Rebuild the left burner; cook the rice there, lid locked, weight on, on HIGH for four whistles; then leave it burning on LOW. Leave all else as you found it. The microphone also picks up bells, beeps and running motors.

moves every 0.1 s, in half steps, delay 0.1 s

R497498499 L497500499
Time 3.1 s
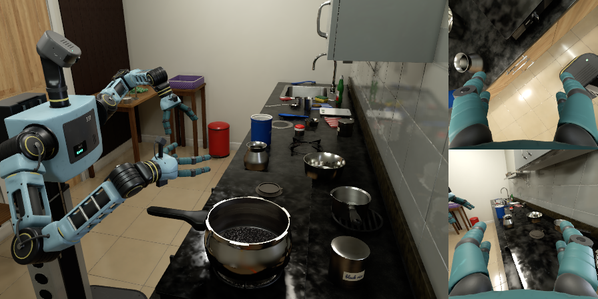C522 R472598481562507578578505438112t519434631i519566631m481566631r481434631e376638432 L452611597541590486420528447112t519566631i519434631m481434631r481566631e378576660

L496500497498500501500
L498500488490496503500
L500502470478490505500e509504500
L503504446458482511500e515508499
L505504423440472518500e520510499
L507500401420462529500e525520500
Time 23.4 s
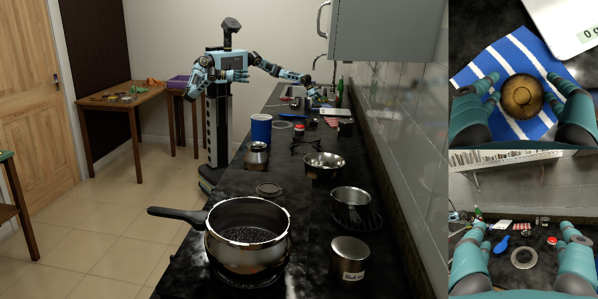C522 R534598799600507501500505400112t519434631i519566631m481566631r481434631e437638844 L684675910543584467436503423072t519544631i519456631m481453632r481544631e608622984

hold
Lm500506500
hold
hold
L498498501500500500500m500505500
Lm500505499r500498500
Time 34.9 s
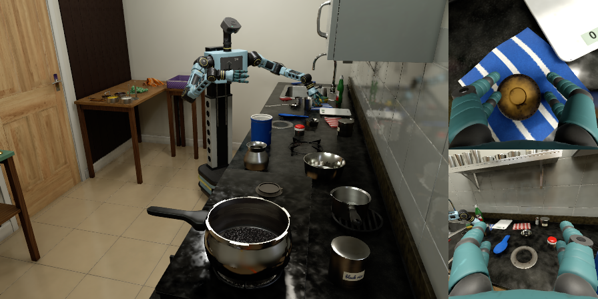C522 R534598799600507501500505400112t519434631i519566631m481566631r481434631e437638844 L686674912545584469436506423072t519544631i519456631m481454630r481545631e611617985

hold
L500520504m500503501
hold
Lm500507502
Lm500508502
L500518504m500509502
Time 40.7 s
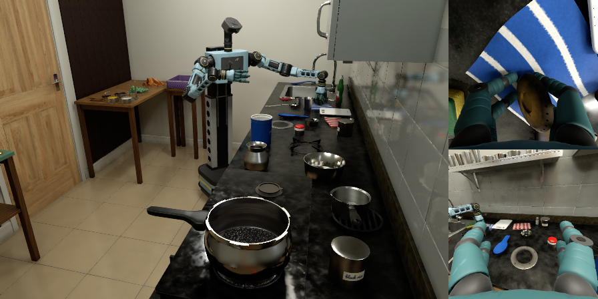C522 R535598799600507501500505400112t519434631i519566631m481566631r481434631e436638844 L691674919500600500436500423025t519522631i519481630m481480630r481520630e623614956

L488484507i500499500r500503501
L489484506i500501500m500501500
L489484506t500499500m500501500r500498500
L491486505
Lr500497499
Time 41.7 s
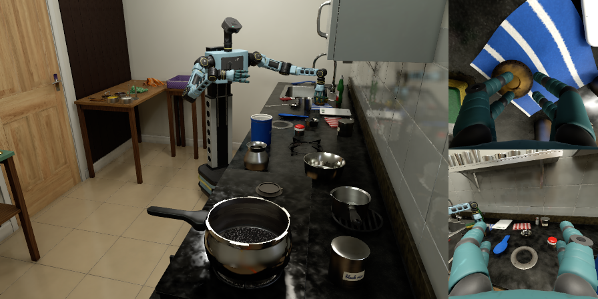C522 R535598799600507501500505400112t519434631i519566631m481566631r481434631e436638844 L689670921500600500436500423030t519523631i519477631m481477631r481523631e623613960

hold
Lr500501500
L499498503498498496500t500510500i500491500m500491500r500510500
L500498504494496489500t500521500i500479500m500479500r500522500
L503498505491494482500t500520500
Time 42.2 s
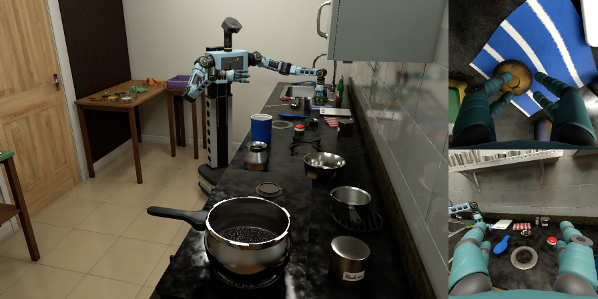C522 R535598799600507501500505400112t519434631i519566631m481566631r481434631e436638844 L689670920501600500436500423039t519528631i519473631m481473631r481527631e623613961

L503498505485492476500t500512500e489474565
L503496505482490471500
L503494505481488469500
L503496501480490470500
L501496497480490470500
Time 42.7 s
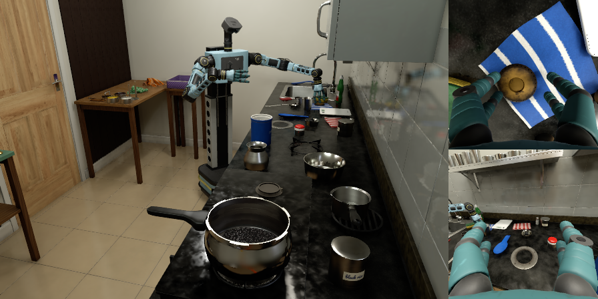C522 R535598799600507501500505400112t519434631i519566631m481566631r481434631e436638845 L691670922520598490442504418072t519544631i519456631m481456631r481544631e621607974

L501498497480492470500
L502498504481490469500
L506498506481490469500
L506498508482490471500
L503498505485492476500
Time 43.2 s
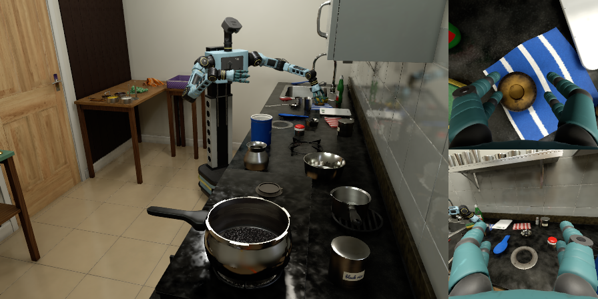C522 R535598799600507501500505400112t519434631i519566631m481566631r481434631e436638845 L692670921541589479449504414072t519544631i519456631m481456631r481544631e615608984

hold
hold
L498498501
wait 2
L499500503
L500502504
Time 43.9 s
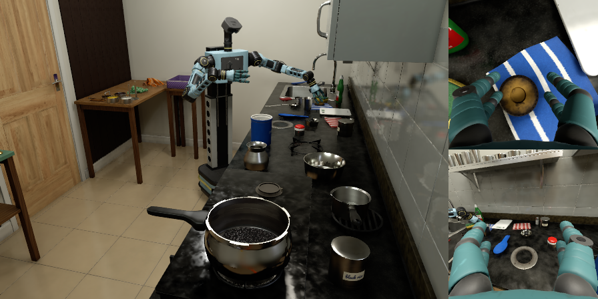C522 R535598799600507501500505400112t519434631i519566631m481566631r481434631e436638845 L693670921549584476452503413072t519544631i519456631m481456631r481544631e611613987

L500506504
L500510504
L499514503
L499518503
L498520501
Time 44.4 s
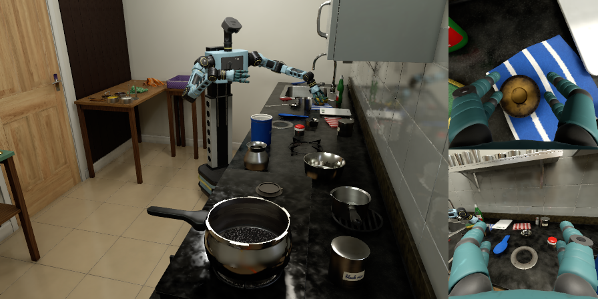C522 R535598799600507501500505400112t519434631i519566631m481566631r481434631e436638845 L694671922549584476452503413072t519544631i519456631m481456631r481544631e611614987

L498520501e504494498
L496520502
L497524504
L501526506
L502526508496498505500
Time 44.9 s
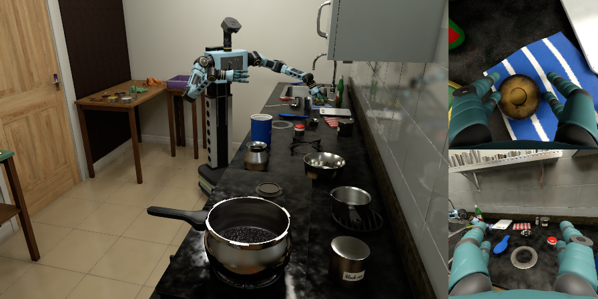C522 R534598799600507501500505400112t519434631i519566631m481566631r481434631e436638845 L693674921550583477451505413072t519544631i519456631m481454630r481544631e612613986

L502524508m500505501
L501522506m500507502
Lm500508502
Lm500509503
Lm500510503r500499501
Lm500511503
Lm500512502r500498500
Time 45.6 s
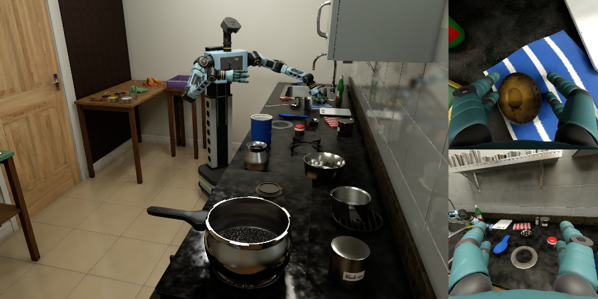C522 R534598799600507501500505400112t519434631i519566631m481566631r481434631e437638844 L694674922550584477452505413072t519544631i519456631m481451630r481546631e612613986

Lm500513502
L503522505t500489500i500511500m500515501r500488500
L504520507m500514501r500488500
L505520509t500495500i500505500r500489500
L503518510t500497500i500504500m500514501r500495500
L503516510t500499500i500501500m500504501r500499500
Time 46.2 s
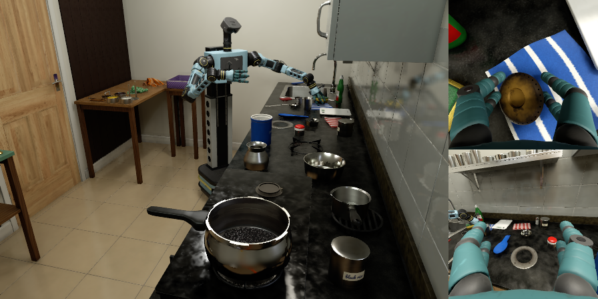C522 R534598799600507501500505400112t519434631i519566631m481566631r481434631e437638844 L694674923550584477452505413055t519535631i519464631m481454630r481537631e612613986

L503516510t500490498i500514497m500515500r500488498
L503514510t500480495i500529492m500531496r500472493
L503512510t500474492i500538485m500543490r500461486
L503512510t500507502i500490502m500510502r500507502
Lt500515503i500475506m500506502r500522505
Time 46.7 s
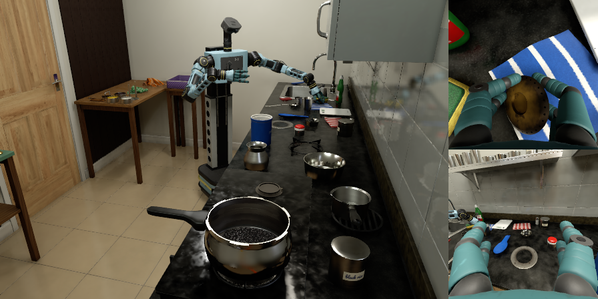C522 R534598799600507501500505400112t519434631i519566631m481566631r481434631e437638844 L695675924549584477452505412009t519519628i519493623m481469629r481508624e612613986

Lt500519503i500469507m500496503r500525506
Lt500507500i500487502m500496502r500520503
Lt500499500i500497500m500496501r500518503
L498508501498500501500i500502500m500496501r500516502
Lt500497500m500496500r500515502
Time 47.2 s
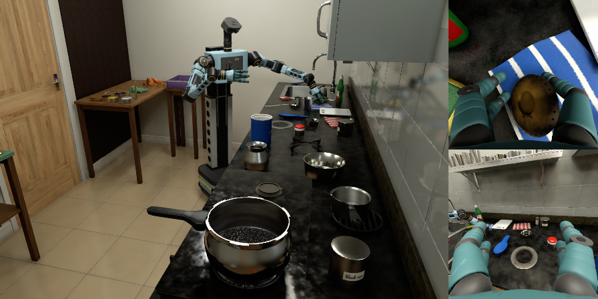C522 R534598799600507501500505400112t519434631i519566631m481566631r481434631e437638844 L695675925549584476452502412053t519535631i519465631m481469632r481529630e611614987

L498508501m500497500r500515502
Lt499498500m500497500
L498504501503500505500
L500502500505500513500m500500499r500506501
L500500500509500522500t500490498i500515497m500516497r500487498
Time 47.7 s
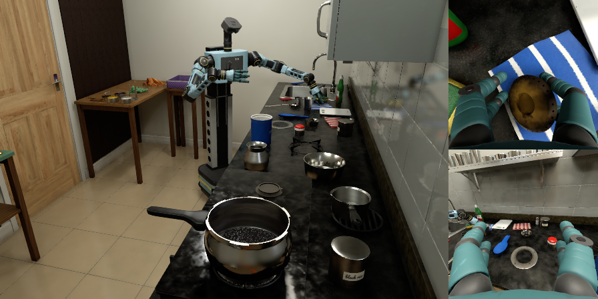C522 R534598799600507501500505400112t519434631i519566631m481566631r481434631e437638844 L695675925547585475452501412050t518533631i519467631m481466632r481534631e612614986

L498500501514500527500t501482495i500529491m500530491r500470491
L496500502516500530500t501477492i500535486m500539485r500461485
L496500505516500530500t500489497i500517494m500527491r500480493
L498500510517498532500t500502501i500500501m500519495r500498501
L500500509519498531500t500510504i500488505m500503499r500509505
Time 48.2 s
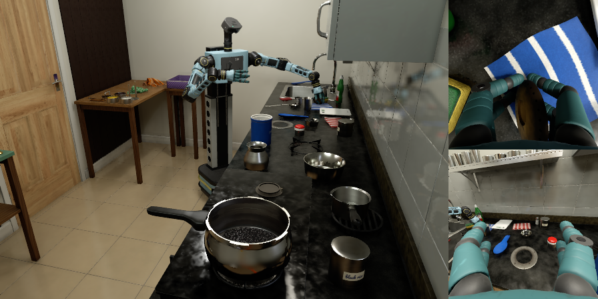C522 R535598799600507501500505400112t519434631i519566631m481566631r481434631e436638844 L695676925529595484451500413002t519513626i519495623m481484628r481509624e619606979

L498498505519500531500t500516504i500476507m500483504r500524507
L494500501519500531500m500480505r500524506
Lm500480503r500513502
Lm500487501r500503500
L495498498502500504500r500498499
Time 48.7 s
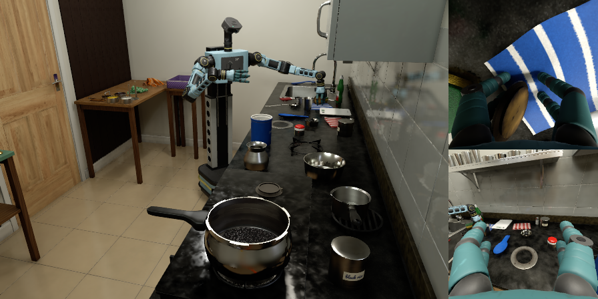C522 R535598799600507501500505400112t519434631i519566631m481566631r481434631e436638844 L694676926509599495452500412042t519530631i519471631m481465632r481532632e622612966

Lm500498500
Lm500501500
Lm500503500r500499500
L496498502t500492500i500508500m500497499r500492500
L491498505t500489500i500512500m500498499r500488500
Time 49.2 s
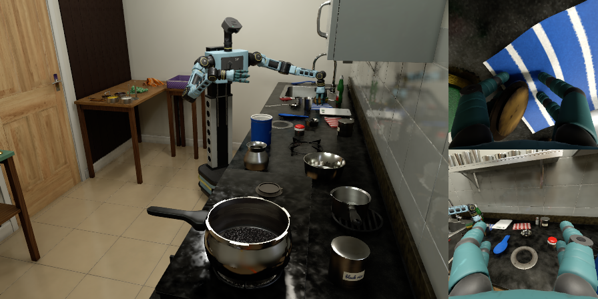C522 R535598799600507501500505400112t519434631i519566631m481566631r481434631e436638845 L694676926508600495452500412044t519530631i519470631m481462632r481531631e623612964

L488498507501500502500t500489500i500512500r500488500
L484498508t500501500i500501500m500505500r500499500
L484496508501500502500t500501499i500503498m500511499r500497498
L484496508501500502500
L484498508t500494499i500507498m500512499r500493498
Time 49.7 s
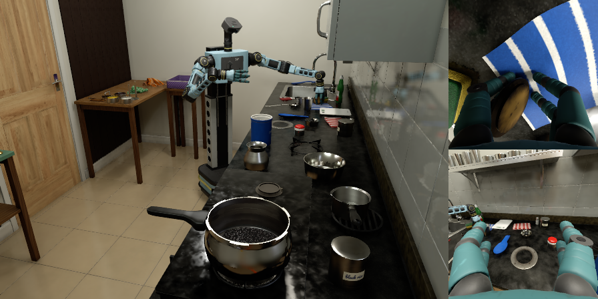C522 R535598799600507501500505400112t519434631i519566631m481566631r481434631e436638844 L692676927507600496452500412025t519522630i519481630m481466631r481520630e622612967

L487496509501500502500
L489494508501500502500
L491492505502500504500t500497500i500504500m500504500r500496500
L491494505t500497500i500504500m500504500r500496500
Lt500496499i500504499m500504499r500495499
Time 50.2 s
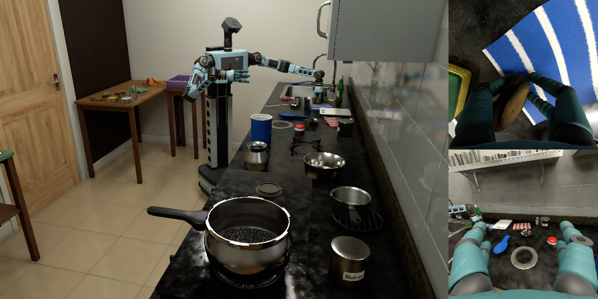C522 R535598799600507501500505400112t519434631i519566631m481566631r481434631e436638844 L690675929505600497452500412012t519516630i519487629m481476630r481514629e622610969

Lt500495499i500506498m500506499r500494498
Lt500494499i500508498m500506499r500493498
Lt500494499i500509497m500506499r500493498
Lt500493498i500511496m500506499r500492498
Lt500493497i500512495m500507498r500491497
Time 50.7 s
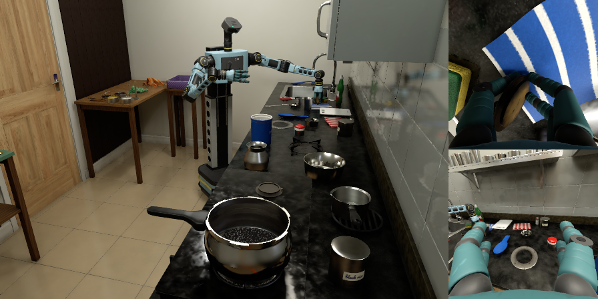C522 R535598799600507501500505400112t519434631i519566631m481566631r481434631e436638845 L690675929505600497452500412008t519513630i519489629m481481629r481511629e622610969

L496498500508496494500t500492497i500513494m500507498r500490496
L495498498520492487500t500494498i500510496m500504499r500492497
L493498495530488480500t500495499i500508497m500502500r500495498
L492500493534486475500t500496499i500506498m500501500r500496499
L492500493534486475500t500497499i500505498m500499500r500498499
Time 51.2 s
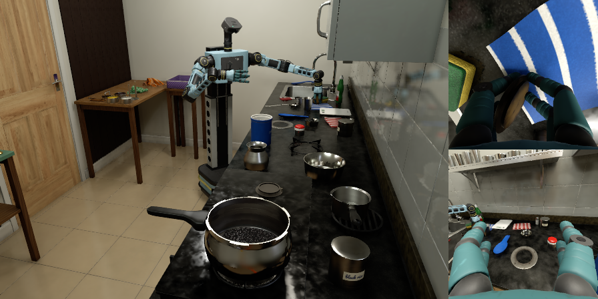C522 R534598799600507501500505400112t519434631i519566631m481566631r481434631e436638845 L689675928511599509457513411007t519512630i519489630m481481630r481510629e622610969

L492500493534486475500t500499500i500503499m500498501r501500500
L492502493534484475500t499500500i500502499m500497501r500502501
L492502493536484474500t500501500i500502499
L494500492533486476500t500499500i500501500m500500499r500501500
L494498494526490482500t500499500i500499500r500499499
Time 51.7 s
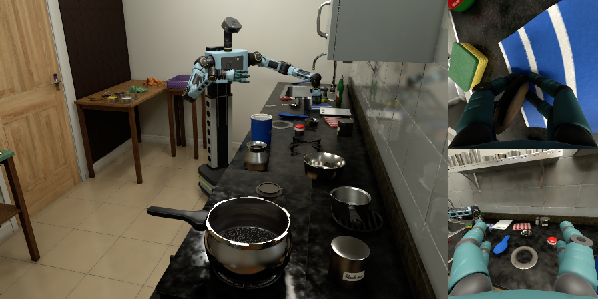C522 R535598799600507501500505400112t519434631i519566631m481566631r481434631e436638844 L688675927526590535471542414009t518514630i519488630m481477631r481512630e622613965

Lt500501499i500497500m500500499r500501499
L494496501504498498500t500502500i500498500m500501500
L493492504489504506500m500502500r500501500
L492488506480508513500m500505500
L493484508473512517500m500505500
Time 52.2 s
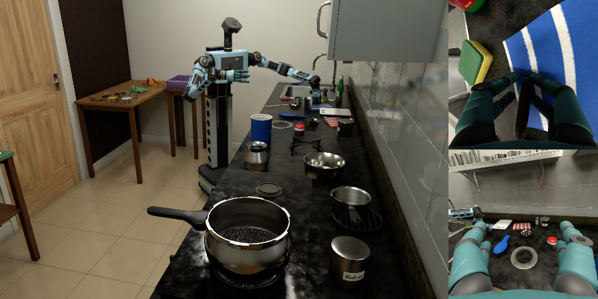C522 R535598799600507501500505400112t519434631i519566631m481566631r481434631e436638845 L688675927529586542476549416012t519515630i519486630m481479630r481513629e622615961

L491484509470514520500
L491484509470514520500m500503500r500498499
L490484507470514520500m500503500r500497499
L490482507469512519500
L490482507467512520500t500500501i500500501m500499501r500502501
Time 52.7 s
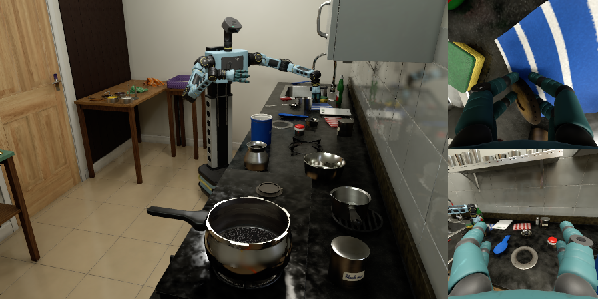C522 R535598799600507501500505400112t519434631i519566631m481566631r481434631e436638845 L687672928520596521462527411013t519515630i519486630m481482630r481514630e622608970

L493482508469512519500t500497501i500503501m500498501r500503501
L493484508470512520500e503448514
L494486506478510514500t500495500i500504500r500502501e504460507
L495490503487506509500t500495500i500505500m500499500
Lt500495500i500505500
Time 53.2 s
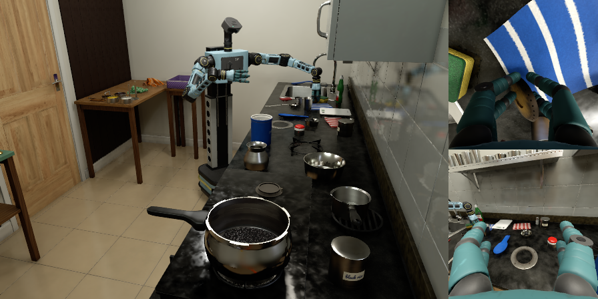C522 R535598799600507501500505400112t519434631i519566631m481566631r481434631e436638844 L685669929507600498452502412006t519511631i519489631m481480631r481518631e622597975

Lt500495500i500505500
Lt500496500i500505500
Lt500497498i500505497m500507498r500492497
Lt500494496i500511494m500513496r500486495
Lt500492495i500513493m500515495r500485494
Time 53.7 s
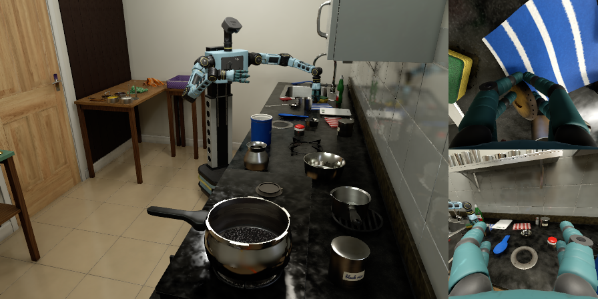C522 R535598799600507501500505400112t519434631i519566631m481566631r481434631e436638845 L685669929506600497452500412000t519506631i519493631m481482631r481516631e622597976

Lt500491495i500514492m500515494r500485494
Lt500490495i500516491m500518493r500484493
Lt500489494i500518490m500519492r500483492
Lt500488493i500519489m500520491r500482491
L496498502t500488494r500482492
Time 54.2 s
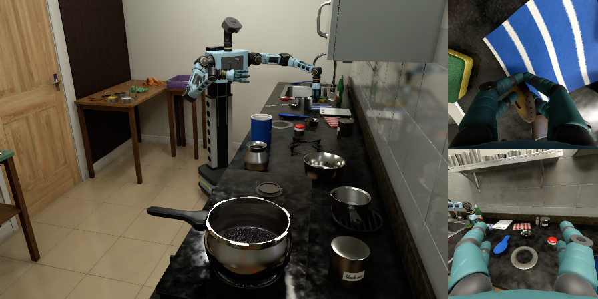C522 R535598799600507501500505400112t519434631i519566631m481566631r481434631e436638845 L685669929506600497452500412000t519505630i519495630m481484630r481512629e622597976

Lt500494497i500511494m500512496r500490496
Lt500501500i500500499m500502500r500499500
Lt500502500r500500501
Li500500499m500502500r500499500
L496494502
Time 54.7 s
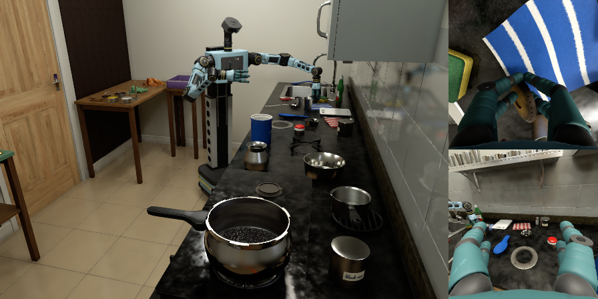C522 R535598799600507501500505400112t519434631i519566631m481566631r481434631e436638845 L685669929506600497452500412000t519507630i519493630m481483630r481515631e622596976

L496492502t500495498i500508496m500509497r500491496
Lt500489495i500516492m500517493r500482492
Lt500488494i500518490m500520491r500480490
Lt500495498i500508497m500509497r500491497
Lt500501501i500499501m500501500r500501500
